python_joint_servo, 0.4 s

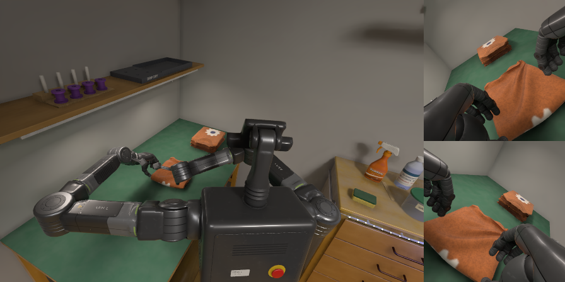R joints 108 -22 -99 86 -127 97 -56, 431 223 77, 23 11 -97, 96 -22 20, 34, tips 15 22 124, 21 72 125, 4 71 125, -12 71 122, -28 73 109. L joints 66 86 -57 108 107 -44 -16, 485 357 78, 11 -21 -97, -84 50 -21, 34, tips 15 -22 124, 21 -71 125, 4 -71 125, -13 -71 122, -28 -73 109. Torso joints 188. Base. Camera -349 194 776, 84 -12 -52, -9 -99 8
right.servo_j([1.884, -0.381, -1.731, 1.509, -2.213, 1.689, -0.979])
right.gripper.move(0.034)
right.move_thumb(0.015, 0.022, 0.124)
right.move_index(0.021, 0.072, 0.125)
right.move_middle(0.004, 0.071, 0.125)
right.move_ring(-0.012, 0.071, 0.122)
right.move_little(-0.028, 0.073, 0.109)
left.servo_j([1.145, 1.507, -1.002, 1.880, 1.868, -0.761, -0.285])
left.gripper.move(0.034)
left.move_thumb(0.015, -0.022, 0.124)
left.move_index(0.021, -0.071, 0.125)
left.move_middle(0.004, -0.071, 0.125)
left.move_ring(-0.013, -0.071, 0.122)
left.move_little(-0.028, -0.073, 0.109)
torso.move(0.188)
base.move(0.000, 0.000, 0.000)

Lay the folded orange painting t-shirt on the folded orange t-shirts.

right.servo_j([1.788, -0.371, -1.737, 1.504, -2.308, 1.694, -0.995])
right.gripper.move(0.021)
right.move_thumb(0.015, 0.034, 0.122)
right.move_index(0.021, 0.065, 0.124)
right.move_middle(0.004, 0.067, 0.124)
right.move_ring(-0.012, 0.070, 0.122)
left.servo_j([1.115, 1.479, -1.029, 1.860, 1.855, -0.721, -0.316])
left.gripper.move(0.021)
left.move_thumb(0.015, -0.034, 0.122)
left.move_index(0.021, -0.065, 0.124)
left.move_middle(0.004, -0.067, 0.124)
left.move_ring(-0.013, -0.069, 0.122)
left.move_little(-0.028, -0.071, 0.109)
